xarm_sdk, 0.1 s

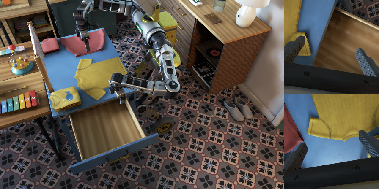R 456 -59 1000, 0 0 -100, 0 100 0, 110. L 373 306 870, -2 -34 -94, -20 92 -33, 110. Base. Camera 569 1227 1949, -24 -61 -76, -93 36 0
right.set_servo_cartesian([455.6, -59.5, 1000.2, -180.0, 0.0, -180.0])
right.set_gripper_position(850)
left.set_servo_cartesian([373.1, 306.2, 869.5, -160.7, -5.0, -169.5])
left.set_gripper_position(850)
base.move(0.0, 0.0, 0.0)

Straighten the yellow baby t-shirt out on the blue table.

right.set_servo_cartesian([455.9, -59.5, 1000.4, -180.0, 0.0, -180.0])
left.set_servo_cartesian([390.1, 280.5, 865.5, -160.3, -5.2, -171.1])
base.move(-0.1, 0.0, 0.0)
